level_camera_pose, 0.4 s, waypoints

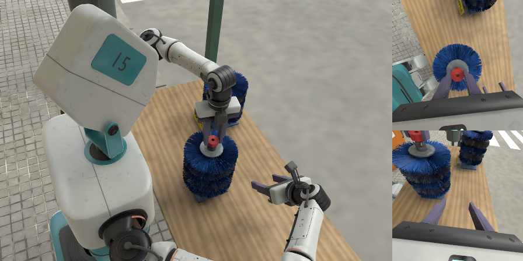R 286 911 597, -26 71 65, 93 0 37, 72. L 100 807 686, 0 100 0, 97 0 25, 38. Base. Camera 1078, 4 74 67, 100 -6 0
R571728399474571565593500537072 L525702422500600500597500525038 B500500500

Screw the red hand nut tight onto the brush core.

R571728399474571566593500537072 L524702422500600500597500524028
